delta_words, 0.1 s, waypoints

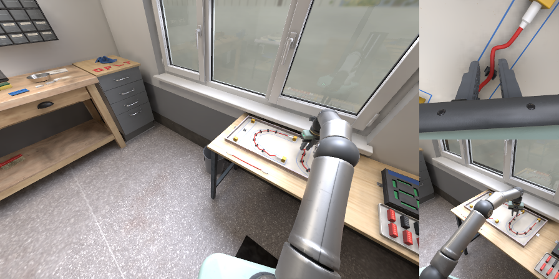R 546 610 601, 0 100 9, 100 0 -4, 24. Base. Camera 657, 0 67 74, 100 0 0

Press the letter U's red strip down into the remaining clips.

R up 2 near 4 tipnear 1 cw 19 tipleft 2 B500500500
